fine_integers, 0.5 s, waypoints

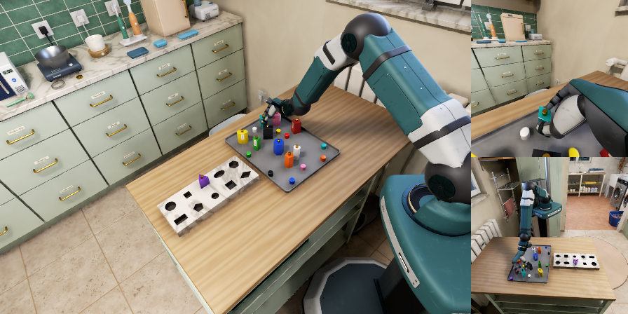R 422 -597 820, 61 -10 -78, -17 -99 0, 18, tips 15 24 124, 15 70 125, 6 44 75. Base. Camera 438 335 1550, 9 -69 -72, -100 -4 -9
42229,-59719,82033,29059,-2532,10120,1821,1533,2354,12439,1493,6984,12547,644,4366,7453,0,0,0

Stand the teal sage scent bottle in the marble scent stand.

42250,-59706,81661,29040,-2553,10104,1085,1449,2663,12450,1501,6482,12561,590,4367,7451,8,0,-2
